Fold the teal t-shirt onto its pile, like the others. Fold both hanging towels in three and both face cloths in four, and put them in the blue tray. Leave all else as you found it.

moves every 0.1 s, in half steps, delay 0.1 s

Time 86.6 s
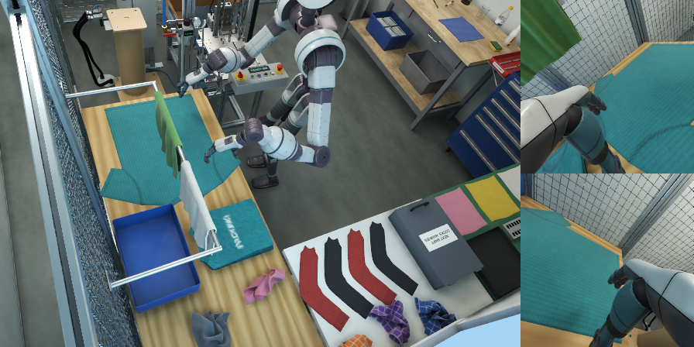C556 R476882623500600500402500479119t521486652i530630654m506630655e545886717 L521869512500600500598500521119t521513652i530370654m506370654e642872534

hold
L504492498498496502500
L510478494496492506500
L518460492492486510500
L524444488490478514500
L528436486488474516500
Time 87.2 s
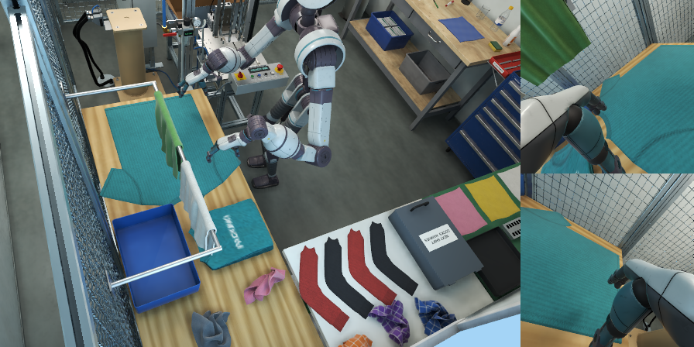C556 R476882623500600500402500479119t521486652i530630654m506630655e545886717 L523863511495600495596506529119t521513652i530370654m506370654e644873535

L528434486488474518500
L528434486488474518500
L528434486488474516500
L526434484488474516500
L526434484486474516500
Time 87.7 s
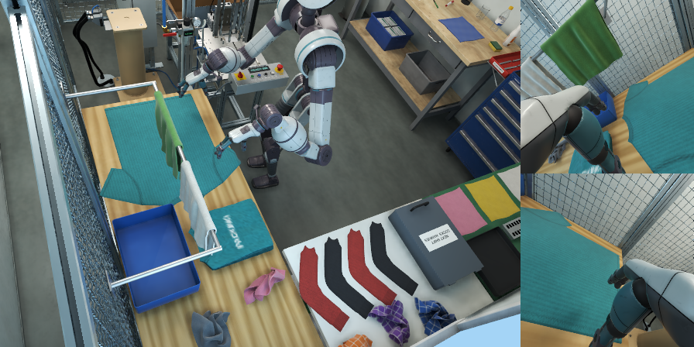C556 R476882623500600500402500479119t521486652i530630654m506630655e545886717 L530845507481597482583525549119t521513652i530370654m506370654e646875539

L528436486486474516500
L528436486488474516500
L526434486488474516500
L520444486488478514500
L510470490492486508500
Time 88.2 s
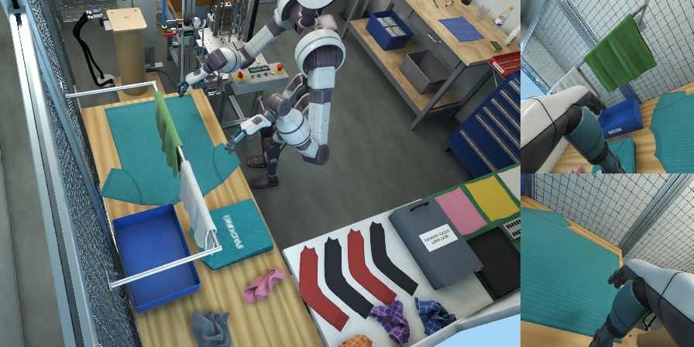C556 R476882623500600500402500479119t521486652i530630654m506630655e545886717 L537827502473590466564543563119t521513652i530370654m506370654e644877540

hold
hold
hold
hold
B501501500
B502504502
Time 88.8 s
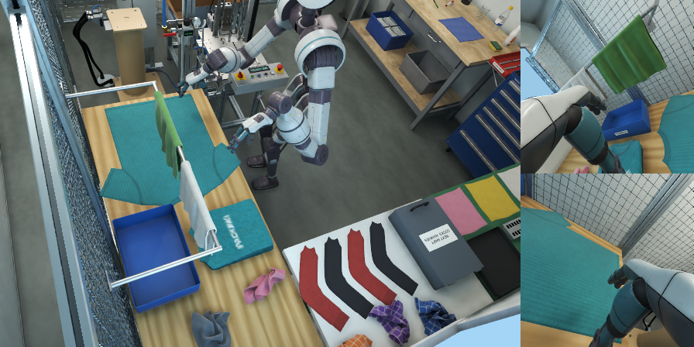C556 R476882623500600500402500479119t521486652i530630654m506630655e545886717 L538825501472589463561546565119t521513652i530370654m506370654e642877540

B504509504
B506514505
B508518507
B509522509
B511525510
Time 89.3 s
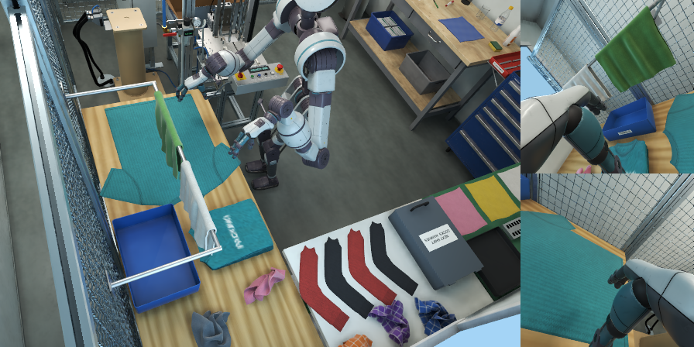C556 R476882613500600500403500477119t521486652i530630654m506630655e543886711 L540825493473589462560546566119t521513652i530370654m506370654e643877534

B512528511
B513531512
B514534514
B516537514
B516538515
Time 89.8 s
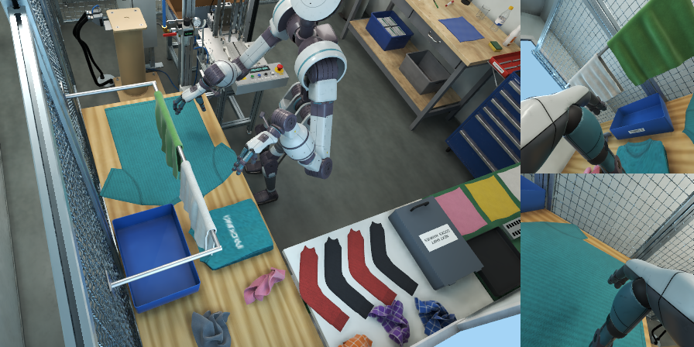C556 R475882589500600500404500473119t521486652i530630654m506630655e538886691 L544825472475589461557546569119t521513652i530370654m506370654e646877519

B516539515
B517539516
B517539515
B516538515
B516537515
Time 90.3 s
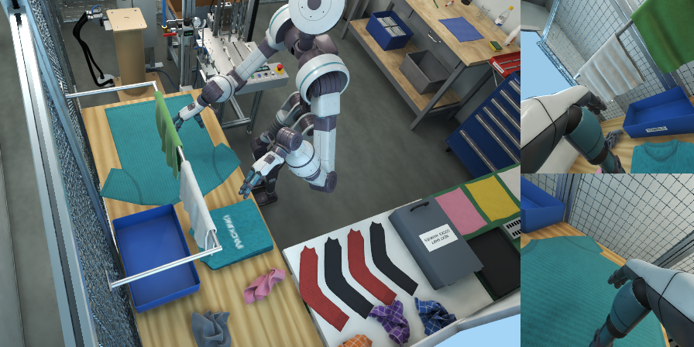C556 R475882559500600500405500468119t521486652i530630654m506630655e533885664 L551825446477589460553546572119t521513652i530370654m506370654e650877499

B515535514
B514533513
B513531512
B512528511
B511525510
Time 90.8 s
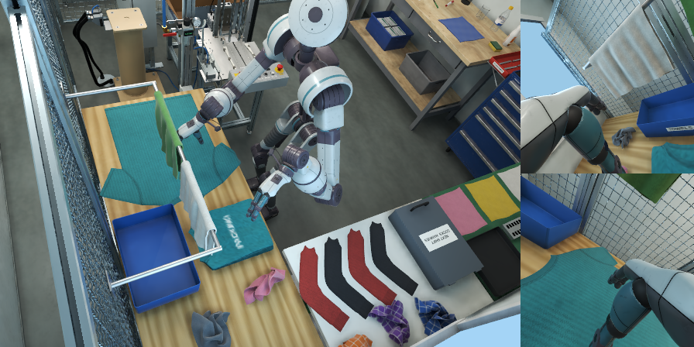C556 R477882533500600500407500463119t521486652i530630654m506630655e529886640 L559825423479589459549546574119t521513652i530370654m506370654e655877481

B509521508
B507516507
L500498504 B505512505
L500496506500500500500 B503508503
L500498504
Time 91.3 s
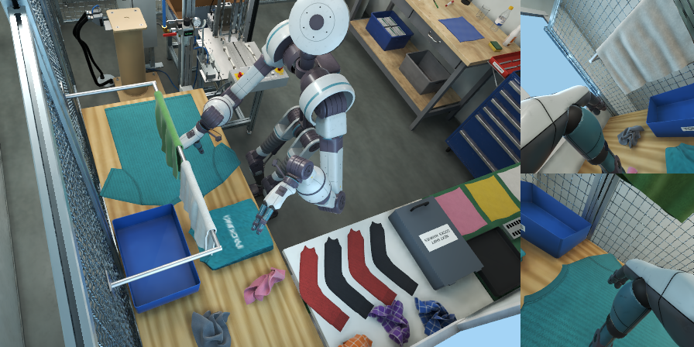C556 R479882519500600500408500461119t521486652i530630654m506630655e528886626 L563825412480589459547546575119t521513652i530370654m506370654e658877471

hold
hold
hold
hold
hold
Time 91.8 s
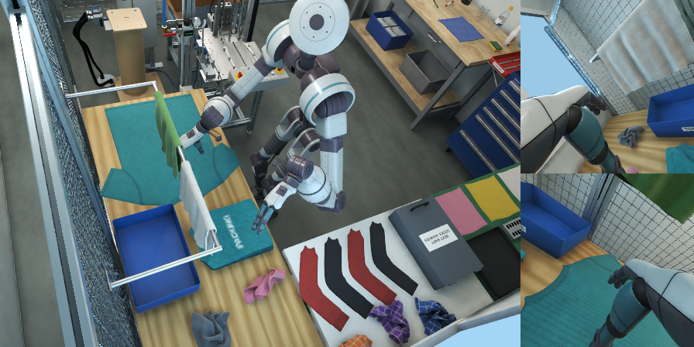C556 R479882519500600500408500461119t521486652i530630654m506630655e528886625 L563825412480589459547546575119t521513652i530370654m506370654e658877470

hold
hold
hold
R496500506t500503501i500497501m500497500e490496510 L498502502t500497501i500503501m500503500
R492500508t500506501i500494501m500493500e482490518 Lt500494501i500506501m500507500
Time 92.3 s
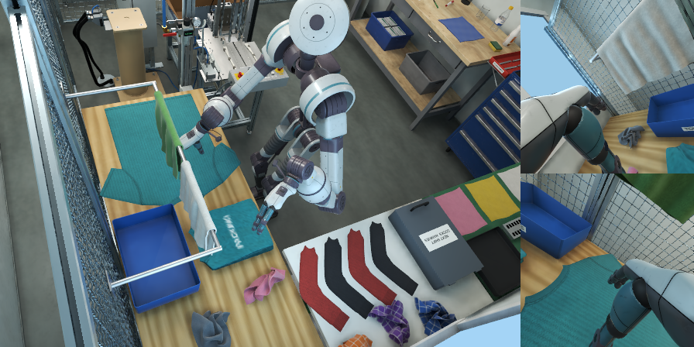C556 R479882519500600500408500461119t521486652i530630654m506630655e528886625 L563825412480589459547546575119t521513652i530370654m506370654e658877470

R492500508t500509501i500491501m500490500e486492516 Lt500491501i500509501m500510500
Rt500510500i500490500m500489500e494496506 Lt500490500i500510500m500511500
Rt500510500i500490500m500490500 Lt500490500i500510500m500511500
Rt500511500i500490500m500490500 Lt500489500i500510500m500511500
Rt500511500i500490500m500489500 Lt500489500i500510500m500510500
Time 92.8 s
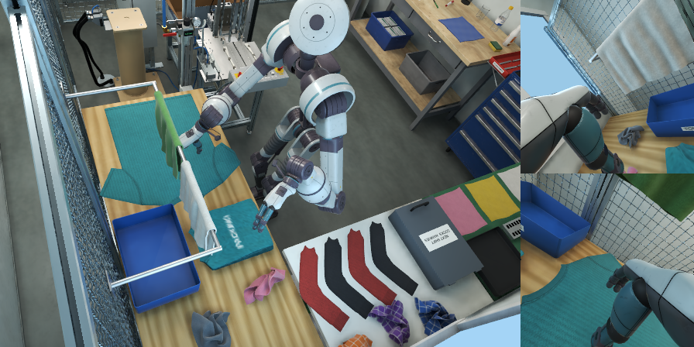C556 R478882520500600500408500461094t522501653i530615655m506615654e526884628 L563826412480589459547546576094t522499653i530385655m506385654e658877470

Rt500511500i500489500m500489500 Lt500489500i500511500m500510500
Rt500511500i500489500m500489500 Lt500489500i500511500m500511500
Rt500511500i500489500m500489500 Lt500489500i500511500m500511500
Rt500510500i500490500m500489500 Lt500490500i500511500m500511500
Rt500509500i500495500m500495500 Lt500491500i500505500m500505500
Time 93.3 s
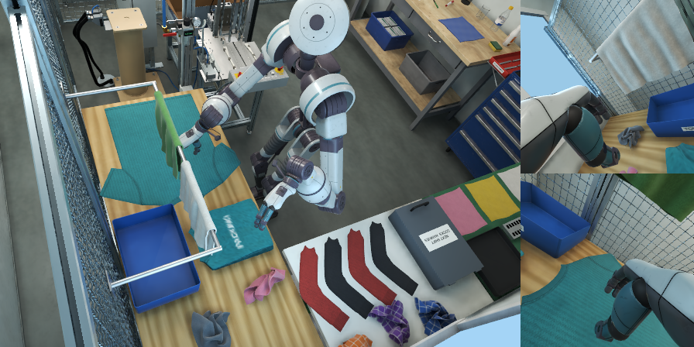C556 R478882520500600500408500461060t522517653i530598655m506598655e526884628 L563825412480589459547546576060t522482653i530402655m506402655e658877470

Rt500502500i500495500m500495500 Lt500498500i500505500m500505500
Rt500502500 Lt500498500
Rt500499500m500499500 Lt500501500m500501500
Rt500507499i500495499m500498499 Lt500494499i500505499m500502499
R494500504500502502500t500502500i500500499m500499500 L490508500502502500500t500498500i500500499m500501500
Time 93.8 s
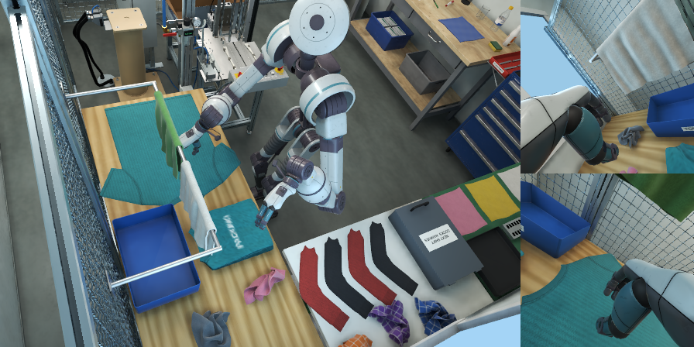C556 R478882520500600500408500461048t522523653i530591655m506592654e526884628 L563825412480589459547546576048t522477653i530409655m506408654e658877470

R484502512t500504500i500498500m500498500 L476518500502506500500t500496500i500502500m500502500
R472504522498502502500t500499500i500503500m500500501 L458532503504510498500t500501500i500497500m500500501
R462504532498504502500t500499500 L444542509506514498500
R456504537498504502500m500501500 L434550515506516500500i500498500m500499500
R454506537498504504500 L432552521506516500500
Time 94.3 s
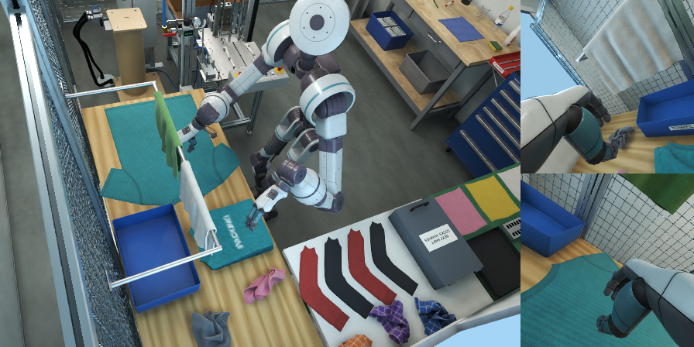C556 R471882525498600499407498463045t522525653i530591654m506591655e525884632 L553833413478591464554542573046t522475653i530409654m506409655e656878470

R456506535500504504500 L434550525506514500500
R456506535500504504500 L434548527506514500500
R458506535498504502500e492492534 L434548529506514500500
R458508537498504502500e492492536 L436548533504514500500
R458506535498504502500e494492532 L438548535504512500500
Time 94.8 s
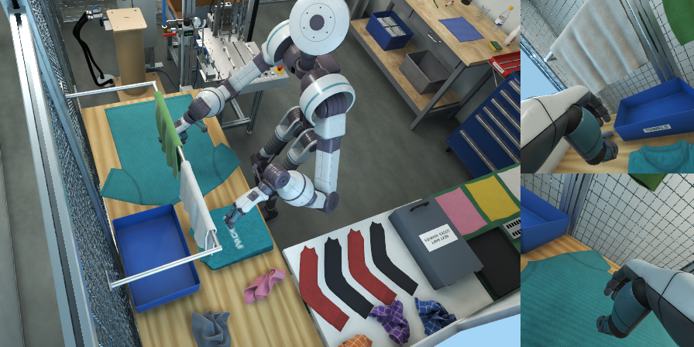C556 R459884535496600498406496466046t522525653i530592654m506591654e523882640 L535846420475592472563538568046t522475653i530409654m506409654e650881473

R458508535500504502500 L438546539504512498500
R460506534500502502500 L439546543502512498500
R462506532498502502500 L441544547502510498500
R466506532498502502500 L443544551502508498500
R466506530500502502500 L443540555502508500500
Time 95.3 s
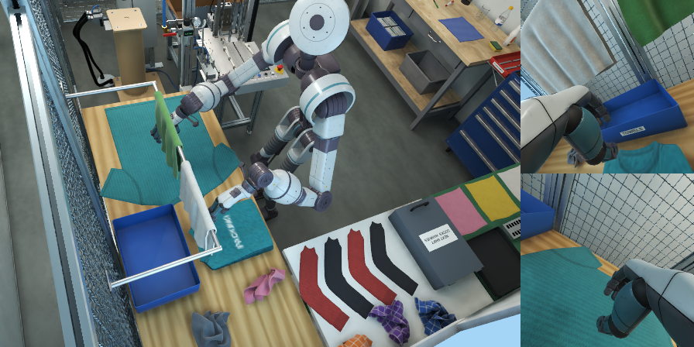C556 R449886544494600498405494469046t522525653i530592654m506591654e522881648 L519858432474594476570535562046t522475653i530409654m506409654e643885477

R466508530500502502500 L445540555502508500500
R466506530 L445540555502508498500
R466506530498502502500 L445538555502510498500
R466508530500504502500 L443536557502510498500
R466508530500504502500 L445536557502508498500
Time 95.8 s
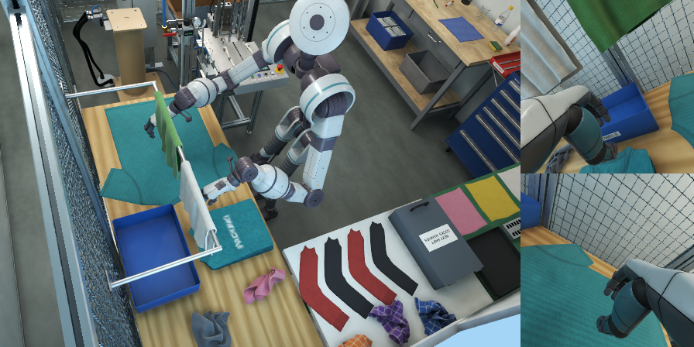C556 R439888552493600498405492470046t522525653i530592654m506591654e521879653 L504869446474595480575533557046t522475653i530409654m506409654e634889484

R464506532e492490524 L443534557502508500500e466510520
R462508532498502502500e492488526 L441534553502508500500
R460508534 L439534553502508498500
R458508533500502502500 L437532551502508498500
R458510535500504500500 L435534551502508498500
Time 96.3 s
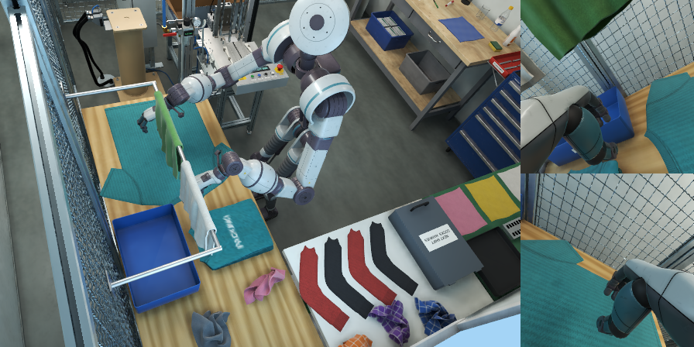C556 R429890560492600497404491472046t522525653i530592654m506591654e519876659 L488878461475595483580530552046t522475653i530409654m506409654e624891489

R456510535 L435532549502508498500
R454506535 L435530549502506500500
R454508535500502502500 L435530549502506500500
R454510537500504502500 L433530551502508498500
R454510537 L431526547502508498500
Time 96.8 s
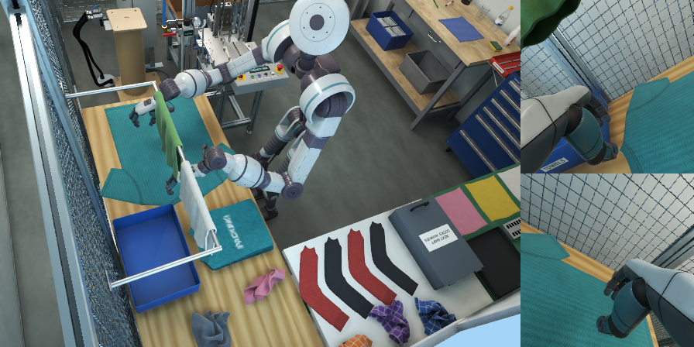C556 R417892569492600498404491475046t522525653i530592654m506591654e517874663 L471887474476596486584528547046t522475653i530409654m506409654e611893496

R452508537500504500500 L429524547500508498500e450486489
R456510533 L440520539500506498500e458480469
R466508526 L454516527502504500500e466486482
R480504516498502502500 L472510518
hold
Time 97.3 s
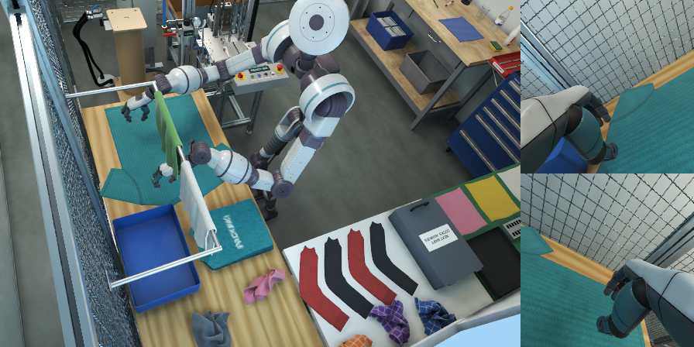C556 R406895578492600498403492477046t522525653i530592654m506591654e514871665 L455892485477597489587525543046t522475653i530409654m506409654e598890495

L500498502500502500500
hold
L500500498
Re504506490
Re514520472
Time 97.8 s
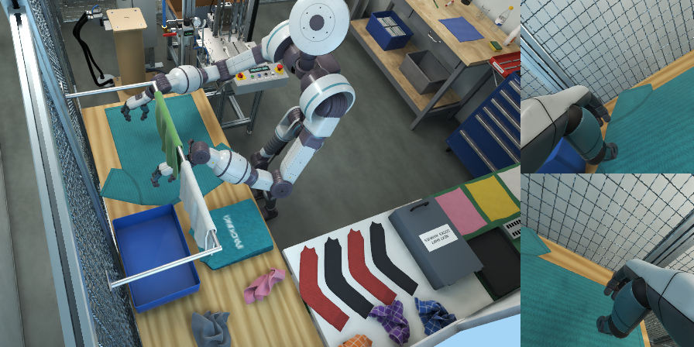C556 R406895578491600497403491478046t522525653i530592654m506591654e515871665 L454892485477597489587525542046t522475653i530409654m506409654e597890495

R500500500e525532456
R502500498e527536448
R500498498e527532446
Re525528446
R500502500502500500500e518518462
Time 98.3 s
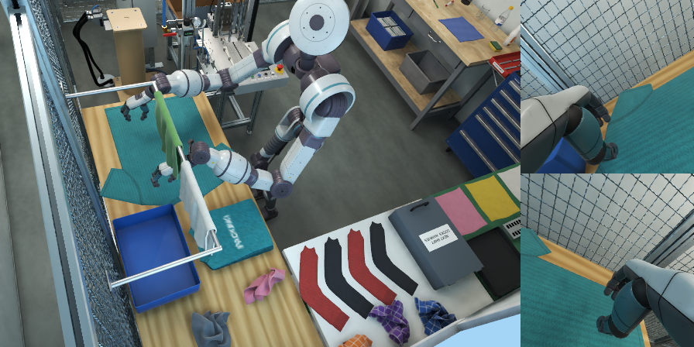C556 R406894578491600497403491478046t522525653i530592654m506591654e520878655 L454892485477597489587525542046t522475653i530409654m506409654e597889495

Re508508484
hold
hold
R492500506 L486504500
R482502512 L472506500500500498500
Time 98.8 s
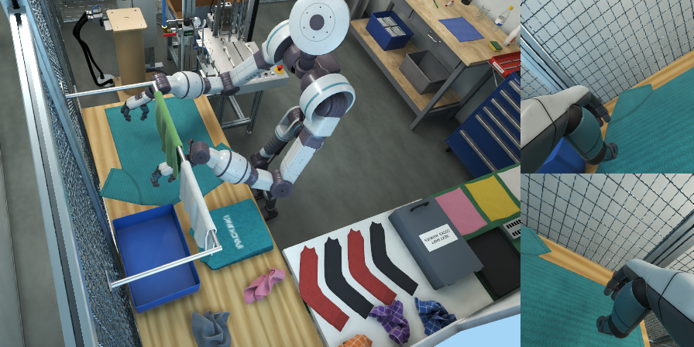C556 R406895578491600498403491478046t522525653i530592654m506591654e523881650 L454892485477597489587525542046t522475653i530409654m506409654e597889495

R468506518 L454510499502502496500e458482489
R460512524500500498500 L442514497502502494500e450470463
R458512525 L438516493502502494500e444466467
R458510525500500498500 L438516493504502494500e442472487
R460508528 L438514497504502496500e442470491
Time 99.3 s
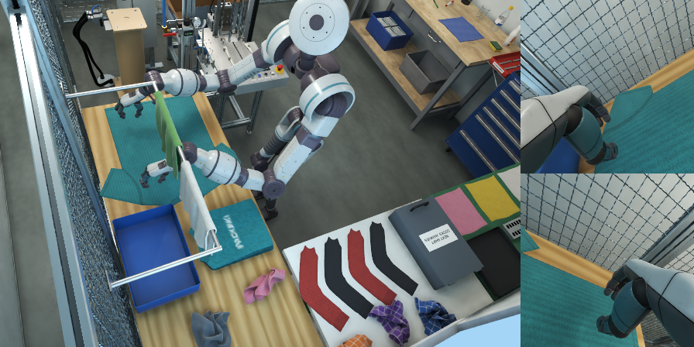C556 R397897584493600498403492477046t522525653i530592654m506591654e518878651 L441896484482598491589520541046t522475653i530409654m506409654e585884491

R460510530500500498500 L438514495502502496500e442460473
R460510528 L438514493502502494500e442458475
R458512525 L436514489504502494500e440454475
R458514527502500500500 L438518491504504494500e442450477
R458512529502500498500 L438516487504502494500e442452489
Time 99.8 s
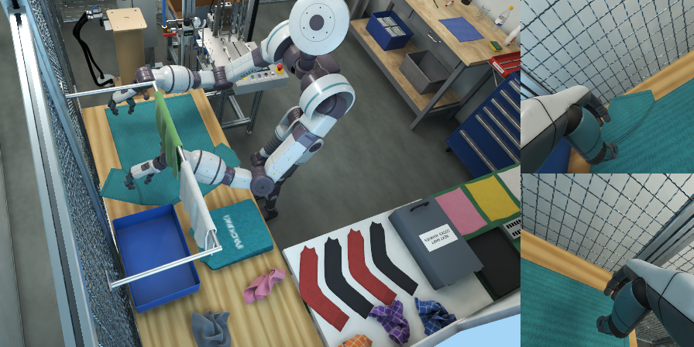C556 R386900591494600498403494477046t522525653i530592654m506591654e512874651 L424900483488599494591514540046t522475653i530409654m506409654e569874486

R460512530 L440514487504502496500
R460518530 L440518487502500496500
R460516530500500500500 L438518487502500496500
R458514529500500500500 L438516487502500496500
R460520530500500498500 L440518487502500496500
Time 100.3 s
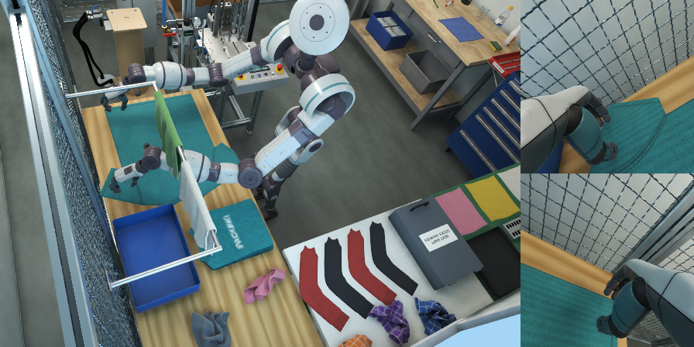C556 R375904599496600499403496477046t522525653i530592654m506591654e506868651 L408904480493600497592508540046t522475653i530409654m506409654e553862488

R462520528 L442518487502500494500
R468516524500500500500 L452514487502500496500
R478512518500500500500 L464510492502500498500
R490506510 L482506496
hold
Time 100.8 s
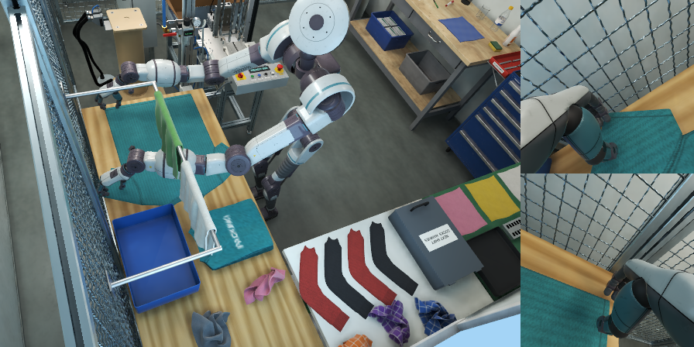C556 R367909605498600499403498477046t522525653i530592654m506591654e500863650 L396909478498600499592502539046t522475653i530409654m506409654e537847495

hold
hold
R500502500 L500502500
R502510500 L500508500
R506516498 L500516500
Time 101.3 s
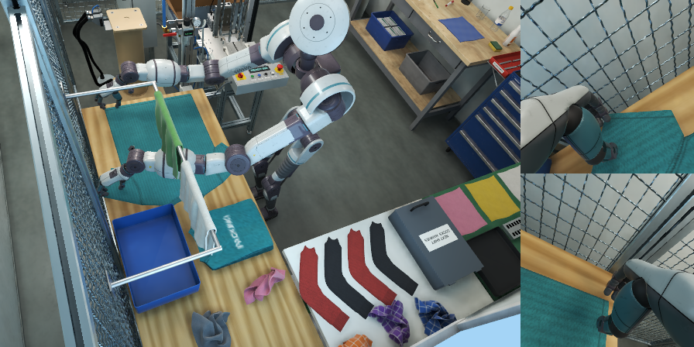C556 R367908605497600499403497477046t522525653i530592654m506591654e500863650 L396909477497600499592503539046t522475653i530409654m506409654e536847495

R508518496 L500518500
R508516496 L500516500
R504514498 L500512500
R502512500 L500510500
R500508500 L500512500t500500501
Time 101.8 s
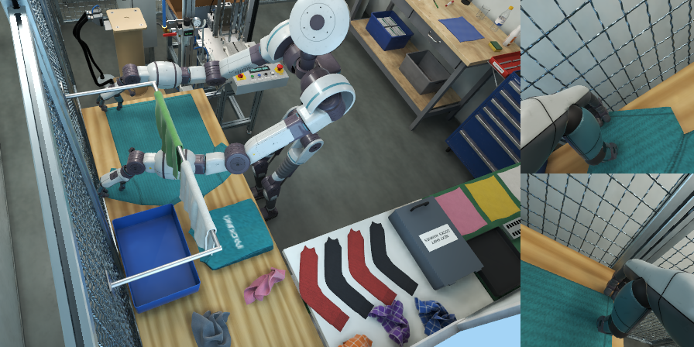C556 R369912605497600499403497477046t522525653i530592654m506591654e502864649 L396912478497600499592503539046t521475653i530409654m506409654e536846496

R498508498
R498508498 L502510498
R498506498 L502510498
R498508498
L500508498
